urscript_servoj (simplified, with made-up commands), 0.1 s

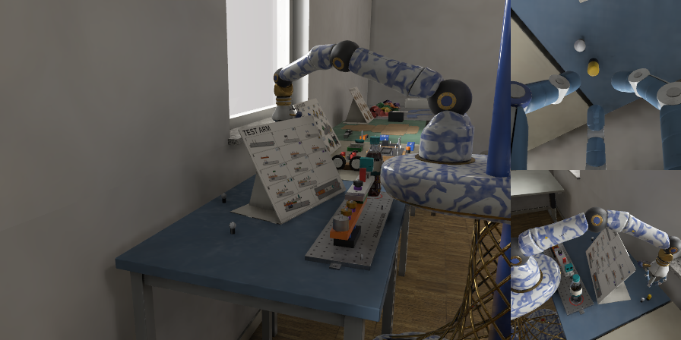R joints 9 63 -33 52 30 73 -63, 631 -238 149, -2 1 -100, 89 46 -1, 33, tips 0 -25 146, 22 13 146, -21 12 146. Torso joints 585. Base. Camera 86 1329 445, 38 -89 -24, -92 -39 -2
servoj([0.1564, 1.1009, -0.5782, 0.9041, 0.5303, 1.2774, -1.0949])
rq_move(195)
set_thumb([0.000, -0.025, 0.146])
set_index([0.022, 0.013, 0.146])
set_middle([-0.021, 0.012, 0.146])
set_torso([0.585])
set_base([0.000, 0.000, 0.0000])

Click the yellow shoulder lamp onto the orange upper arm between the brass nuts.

servoj([0.1998, 1.2043, -0.5458, 0.8124, 0.5369, 1.2308, -1.1218])
set_thumb([0.000, -0.024, 0.146])
set_index([0.021, 0.013, 0.147])
